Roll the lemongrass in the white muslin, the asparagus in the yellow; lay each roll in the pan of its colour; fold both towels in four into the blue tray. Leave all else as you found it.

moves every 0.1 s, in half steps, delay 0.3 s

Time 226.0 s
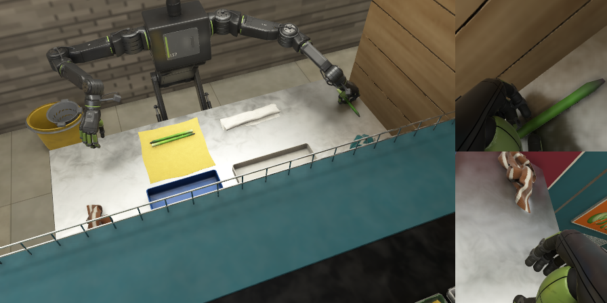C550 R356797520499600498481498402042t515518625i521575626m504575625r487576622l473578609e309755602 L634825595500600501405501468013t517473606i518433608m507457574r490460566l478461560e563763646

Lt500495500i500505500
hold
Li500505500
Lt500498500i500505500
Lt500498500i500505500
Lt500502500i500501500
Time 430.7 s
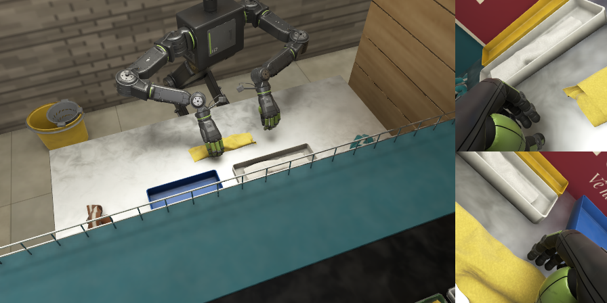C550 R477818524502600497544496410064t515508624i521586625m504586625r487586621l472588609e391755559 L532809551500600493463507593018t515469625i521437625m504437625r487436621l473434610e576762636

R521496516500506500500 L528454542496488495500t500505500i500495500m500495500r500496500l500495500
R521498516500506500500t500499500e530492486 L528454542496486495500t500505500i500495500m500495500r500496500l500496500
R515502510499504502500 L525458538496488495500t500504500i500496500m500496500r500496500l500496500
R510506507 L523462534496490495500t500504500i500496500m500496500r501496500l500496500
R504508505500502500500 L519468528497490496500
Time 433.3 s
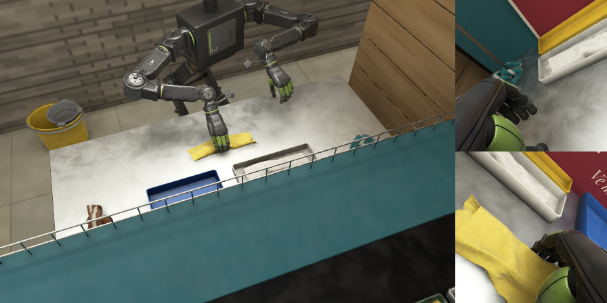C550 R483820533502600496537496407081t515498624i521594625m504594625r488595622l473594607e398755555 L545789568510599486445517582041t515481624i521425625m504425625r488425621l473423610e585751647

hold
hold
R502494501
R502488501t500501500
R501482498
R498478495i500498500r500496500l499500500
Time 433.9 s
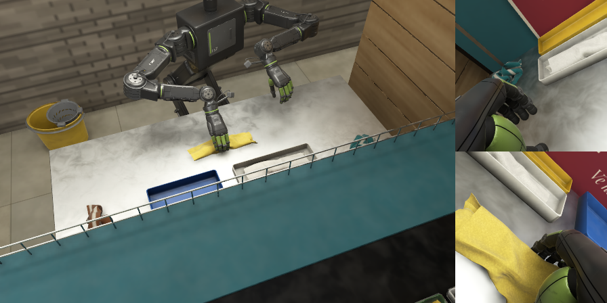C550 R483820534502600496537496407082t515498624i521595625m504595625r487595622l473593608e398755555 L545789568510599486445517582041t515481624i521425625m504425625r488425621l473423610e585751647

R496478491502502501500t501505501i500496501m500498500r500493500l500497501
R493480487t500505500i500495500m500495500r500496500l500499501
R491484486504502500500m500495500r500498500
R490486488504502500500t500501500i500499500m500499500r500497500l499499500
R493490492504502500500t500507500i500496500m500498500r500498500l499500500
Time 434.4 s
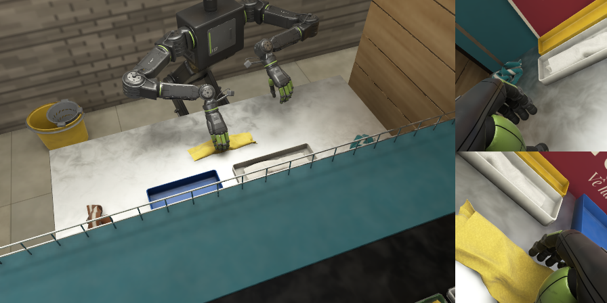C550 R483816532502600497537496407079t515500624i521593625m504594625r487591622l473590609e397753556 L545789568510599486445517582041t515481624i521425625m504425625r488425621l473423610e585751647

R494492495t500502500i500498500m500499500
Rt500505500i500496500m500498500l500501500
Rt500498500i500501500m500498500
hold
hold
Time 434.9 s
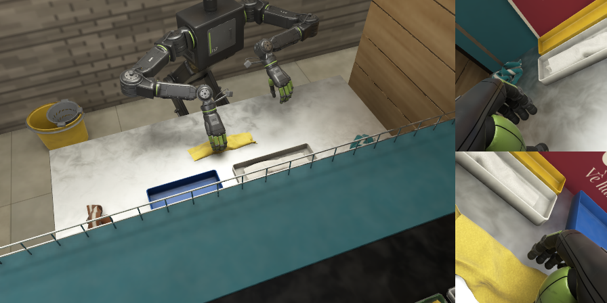C550 R480813529502600500535500406066t515508625i521587625m504589625r487588622l472590609e395753557 L545789568510599486445517582041t515481624i521425625m504425625r488425621l473423610e585751647

hold
R496498503 B500500501
R492498503500502500500 B500500503
R490498502 B500500505
R487498502500502500500 B500500507
R486498502499504502500 B500500509
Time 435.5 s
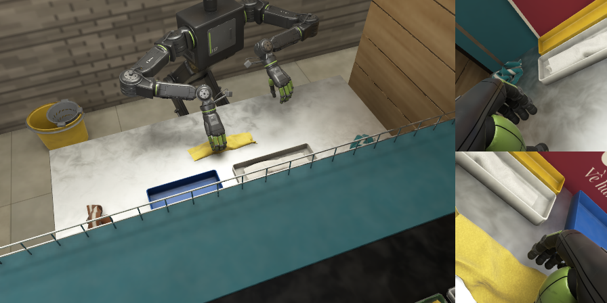C550 R480813529502600500535500406067t515506625i521588625m504588625r487588622l472590609e394753557 L546789568510599486445517582041t515481624i521425625m504425625r488425621l473423610e585751647

R481496501499504502500 B500500510
R477496501500504500500 B500500511
R475496500500506500500 B500500513
R473498500500506500500 B500500515
R470498500500506500500 B500501516
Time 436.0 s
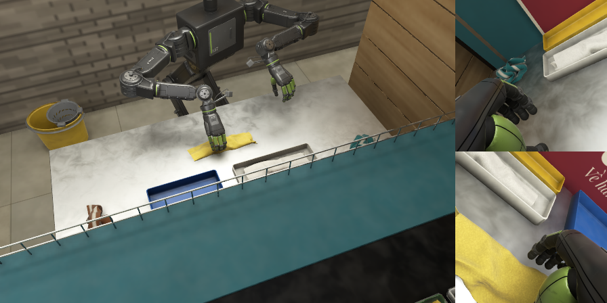C550 R480813529501600500535500406067t515506625i521588625m504588625r487588622l472590609e395753557 L549789571510599487443517580041t515481624i521425625m504425625r488425621l473423610e586751650

R468498501500506500500 B500501516
R465496502500508500500 B500500518
R462496500500508500500 B500500520
R460498499500508500500 B500500520
R460498499500508500500 B500500521
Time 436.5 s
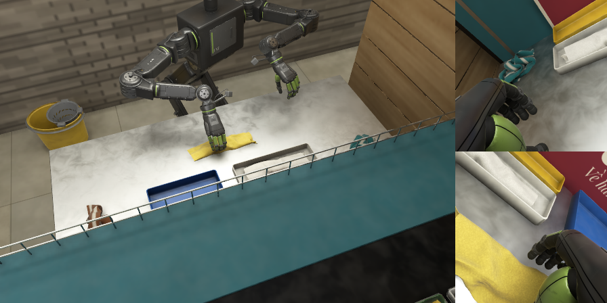C550 R480813529501600501535500406067t515506625i521588625m504588625r487588622l472590609e394754557 L554789576511599487438517577041t515481624i521425625m504425625r488425621l473423610e587751657

R457498500499510502500 B500500522
R455498499499510502500 B500501523
R455496499500508500500 B500501523
R454496501500508500500 B500500524
R453498500500510500500 B500500525
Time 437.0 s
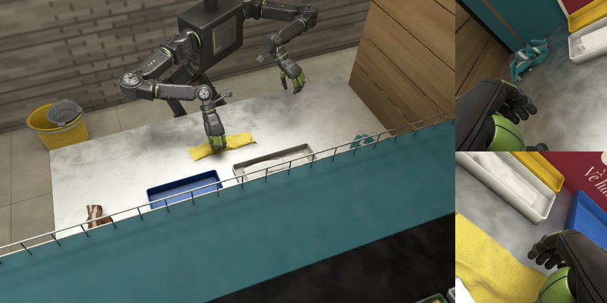C550 R480813529501600501535500406067t515506625i521588625m504588625r487588622l472590609e394756557 L561789582512599488432517572041t515481624i521425625m504425625r488425621l473423610e587751666

R453498500500510500500 L499498502498500499500 B500500525
R453498500500510500500e464516535 B500500524
R453496500500510500500 B500500525
R453496500500510500500 B500501524
R453496500497510501500 B500501525
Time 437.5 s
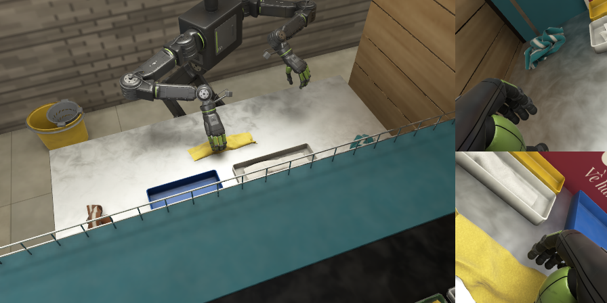C550 R480813529501600501535500406067t515506625i521588625m504588625r487588622l472590609e394757558 L569789591513598489426517565041t515481624i521425625m504425625r488425621l473423610e587751677

R454498501499510502500 B500500524
R455498499500510500500 B500500523
R454498497500510500500 B500500523
R455496499500508500500e470510536 B500500522
R459496501500508500500e470516536 B500500521
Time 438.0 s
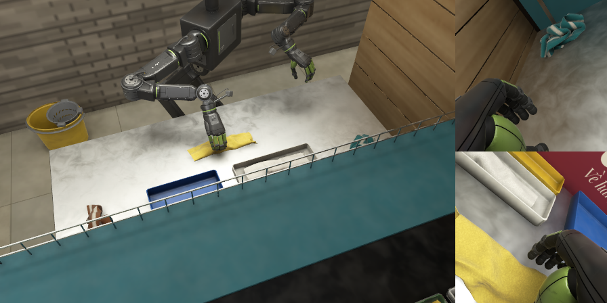C550 R480813529501600500535500406067t515506625i521588625m504588625r487588622l472590609e394760560 L576789601514598490420518558041t515481624i521425625m504425625r488425621l473423610e586751688

R462498500500508500500 B500501520
R463498501500508500500 B500501520
R463498501499508502500 B500500519
R466498500500506500500 B500500517
R470498498500506500500 B500500516
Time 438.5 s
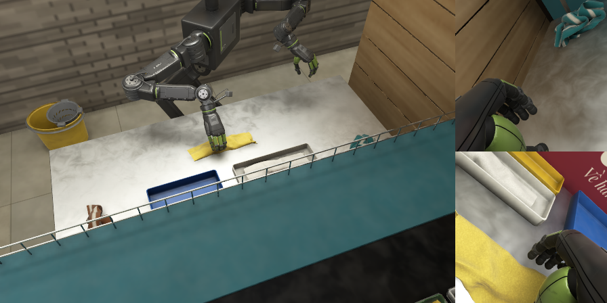C550 R480813529502600501535500406067t515506625i521588625m504588625r487588622l472590609e394763563 L581789609515598491416518551041t515481624i521425625m504425625r488425621l473423610e584751697

R471496499500506500500 B500500515
R475496500500506500500 B499500514
R477498501500504500500 B499500512
R481498501499504502500 B500500510
R484498501e488508514 B501500509
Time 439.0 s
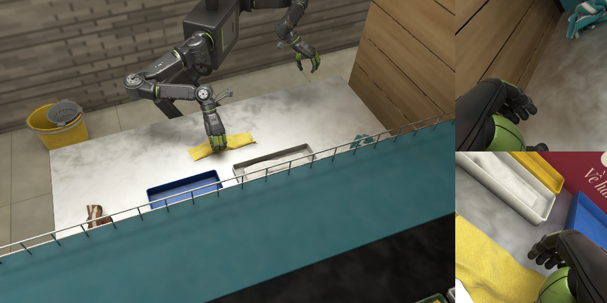C550 R480813529501600501535500406067t515506625i521588625m504588625r487588622l472590609e395764566 L584789616516598492413518546041t515481624i521425625m504425625r488425621l473423610e582751704

R487498500500502500500 B500501507
R490498502500502500500 B500501505
R492496503 B500500503
B500500502
hold
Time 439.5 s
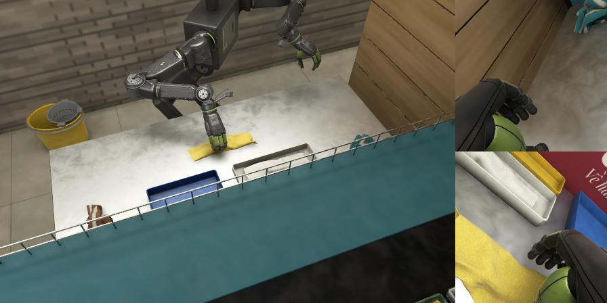C550 R481814529501600501536500407067t515506625i521588625m504588625r487588622l472590609e395765568 L586789621516598493411518543041t515481624i521425625m504425625r488425621l473423610e580751709

hold
hold
R504508497501500498500
R508520493505502496500
R507528495
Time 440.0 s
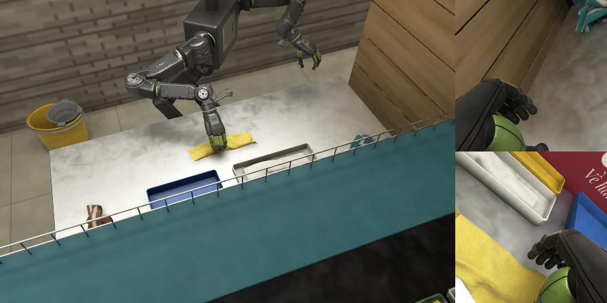C550 R480813529501600501536500407067t515506625i521588625m504588625r487588622l472590609e395765568 L586789621516598493411518542041t515481624i521425625m504425625r488425621l473423610e580751709

R503528499
R499516502
R500504504
hold
hold
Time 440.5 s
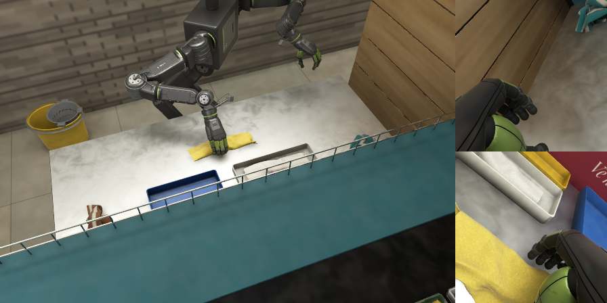C550 R482820528503600503535502406067t515506625i521588625m504588625r487588622l472590609e396765567 L586789621516598493411518542041t515481624i521425625m504425625r488425621l473423610e580751709

hold
hold
hold
R502498501
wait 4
R499498502
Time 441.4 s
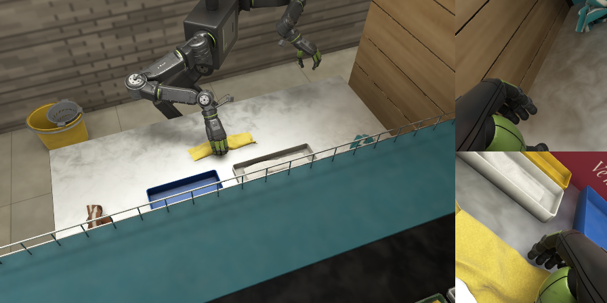C550 R482820528503600503535501406067t515506625i521588625m504588625r487588622l472590609e397764567 L586789621516598493411518542041t515481624i521425625m504425625r488425621l473423610e580751709

R499500502
hold
R501500503
R501500503
R501502503
hold
R499500502
hold
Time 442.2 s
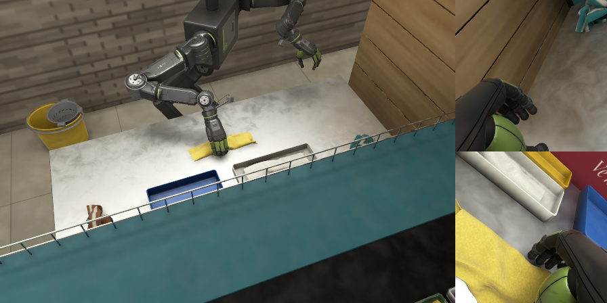C550 R482821528503600502535501406067t515506625i521588625m504587625r487588622l472590609e397764566 L586789621516598493411518542041t515481624i521425625m504425625r488425621l473423610e580751709

hold
Rt500504500i500495500m500496500r500496500l500496500
hold
Rt500504500m500496500l500497500
Rt500503500m500499500r500495500l500495500
Rt500507500i500497500m500498500r500494500l500495500
Ri500496500m500497500l500496500
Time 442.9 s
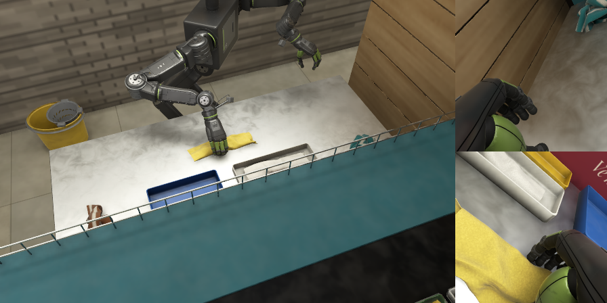C550 R482821528503600502535501406060t515509625i521583625m504585625r487584622l472586609e397764567 L586789621516598493411518542041t515481624i521425625m504425625r488425621l473423610e580751709

Rt500506499i500496500m500496500r500497500l500497500
Rt500505499i500496500m500495500r500496500l500496500
Rt500505499i500496499m500495500r500496500l500496500
Rt500505500i500496500m500496500r500496500l500496500
Ri500496500m500496500r500496500l500497500
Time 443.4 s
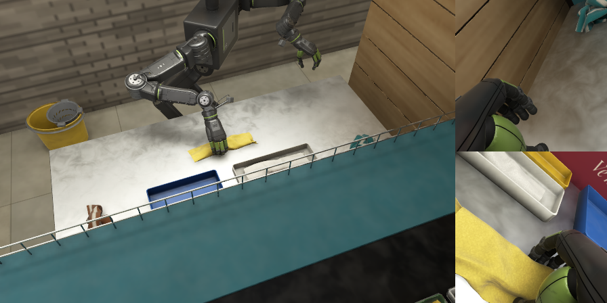C550 R482821528503600502535501406049t515516624i521579625m504582625r487578622l472579609e397764567 L586789621516598493411518542041t515481624i521425625m504425625r488425621l473423610e580751709

Rt500505500i500496500l500497500
Rt500505499i500495499m500497500r500496500l500497500
Rt500506499m500497500
Rr500497500l500498500
Ri500496500
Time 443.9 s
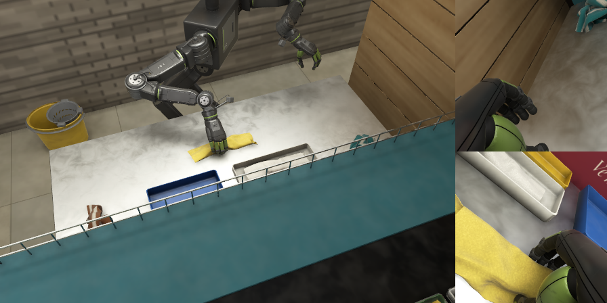C550 R482821528503600502535501406042t515519624i521575625m504576625r487573622l472574609e397764567 L586789621516598493411518542041t515481624i521425625m504425625r488425621l473423610e580751709

Rt501504500i500496500m500498500r500498500l500498500
Rm500498500r500498500
Rt500504500i500496500m500498500r500497500l500498500
Rt500504499i500497500m500498500r500497500l500498500
Rt500504499i500496500m500497500l500498500
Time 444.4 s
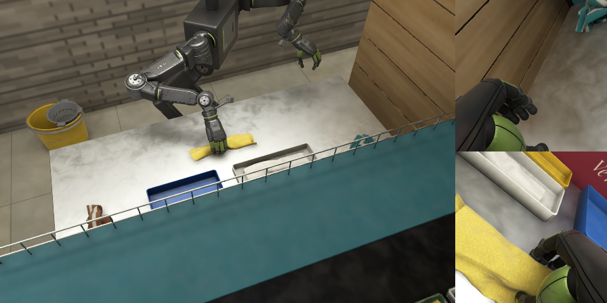C550 R482821528503600502535501406034t515524624i521572625m504573625r487569622l472571609e397764567 L586789621516598493411518542041t515481624i521425625m504425625r488425621l473423610e580751709

Rt500504499r500498500l500498500
Rm500498500l500498500
Rt500505499i500496499r500498500
R501496503m500499500l500498500
R501494503m500499500
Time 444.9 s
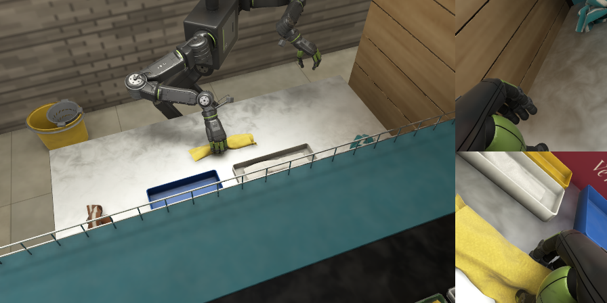C550 R482821528503600502535501406030t515525624i521570625m504569625r487566622l472568609e397764567 L586789621516598493411518542041t515481624i521425625m504425625r488425621l473423610e580751709

R499490502
R499486502r500498499
R499482502i500496499
R499482502
R500480500
R502478501
